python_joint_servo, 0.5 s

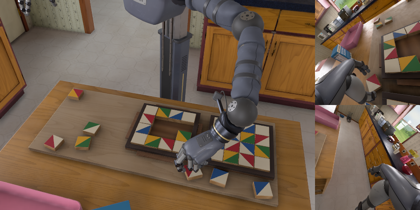R joints 101 49 -79 124 71 -92 73, 484 -157 263, 0 0 -100, 100 0 0, 96, tips 15 -12 123, 21 106 124, 4 106 125, -13 107 122, -28 104 102. L joints 83 83 -102 52 138 -60 -74, 460 666 59, 0 0 -100, -89 45 0, 54, tips 14 -12 124, 24 -81 126, 7 -81 126, -10 -40 66, -21 -39 60. Torso joints 758. Base. Camera 873 974 754, -49 -55 -68, -75 67 0
right.servo_j([1.769, 0.864, -1.382, 2.168, 1.246, -1.602, 1.273])
right.gripper.move(0.096)
right.move_thumb(0.015, -0.012, 0.123)
right.move_index(0.021, 0.106, 0.124)
right.move_middle(0.004, 0.106, 0.125)
right.move_ring(-0.013, 0.107, 0.122)
right.move_little(-0.028, 0.104, 0.102)
left.servo_j([1.453, 1.447, -1.775, 0.909, 2.403, -1.040, -1.286])
left.gripper.move(0.054)
left.move_thumb(0.014, -0.012, 0.124)
left.move_index(0.024, -0.081, 0.126)
left.move_middle(0.007, -0.081, 0.126)
left.move_ring(-0.010, -0.040, 0.066)
left.move_little(-0.021, -0.039, 0.060)
torso.move(0.758)
base.move(0.000, 0.000, 0.000)

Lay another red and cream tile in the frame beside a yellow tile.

right.servo_j([1.769, 0.862, -1.383, 2.167, 1.246, -1.603, 1.273])
left.servo_j([1.417, 1.430, -1.777, 0.889, 2.439, -1.022, -1.314])
left.gripper.move(0.052)
left.move_thumb(0.015, -0.014, 0.124)
left.move_index(0.024, -0.079, 0.126)
left.move_middle(0.006, -0.079, 0.126)
left.move_little(-0.021, -0.039, 0.059)
